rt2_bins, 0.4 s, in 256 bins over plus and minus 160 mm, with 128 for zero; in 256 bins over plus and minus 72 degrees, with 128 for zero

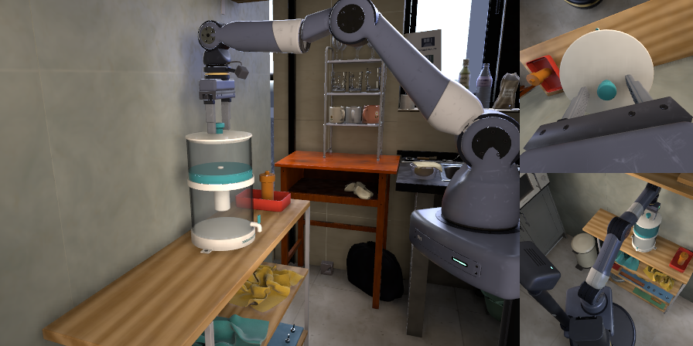R 549 -368 307, 0 0 -100, 59 81 0, 70. Camera 700 650 424, -24 -94 -23, -97 25 -2

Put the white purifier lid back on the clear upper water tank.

0 117 136 157 128 128 128 94
